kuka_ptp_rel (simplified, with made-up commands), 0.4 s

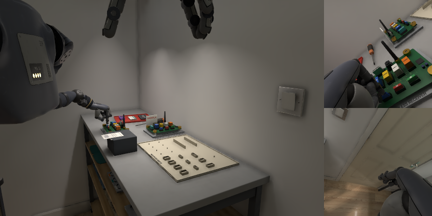R joints 118 73 -77 132 91 -95 58, 400 -270 454, 0 0 -100, 100 0 0, 96, tips 15 -12 123, 21 106 124, 4 106 125, -13 107 122, -28 104 102. L joints -41 18 71 92 82 -55 -51, 150 672 61, 24 10 -97, -89 -37 -25, 0, tips 21 -44 81, 17 -47 124, 6 -44 74, -10 -40 66, -22 -39 60. Torso joints 820. Base. Camera 390 -573 414, 6 97 -21, 100 -6 0

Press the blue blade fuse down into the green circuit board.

R: PTP_REL {A1 -0.01, A2 -0.14, A3 -0.02, A4 -0.03, A5 -0.03, A6 -0.02, A7 0.09}
L: PTP_REL {A1 0.42, A2 -0.35, A3 -0.32, A4 -0.83, A5 0.20, A6 0.28, A7 -1.21}
